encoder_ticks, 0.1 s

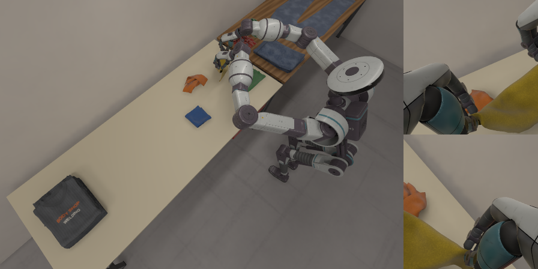R joints 131 21 -87 64 79 -60 23, 997 5 995, 4 2 -100, 91 42 4, 0, tips 21 50 151, 29 70 154, 6 69 153. L joints 139 42 -90 94 64 -83 67, 880 192 1042, 3 2 -100, -97 -26 -4, 1, tips 22 -50 151, 29 -71 154, 6 -70 153. Torso joints 298. Base. Camera 270 1105 2178, 27 -33 -90, -74 -68 2
3544,2284,1058,2782,2949,1366,2304,0,21,50,151,29,70,154,6,69,153,3627,2527,1021,3121,2782,1104,2815,1,22,-50,151,29,-71,154,6,-70,153,298,0,0,2048

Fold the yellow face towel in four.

3568,2318,1048,2836,2914,1326,2404,0,22,55,150,30,65,152,6,68,153,3627,2520,1030,3109,2794,1120,2775,0,22,-55,149,29,-65,152,6,-69,153,298,0,0,2048
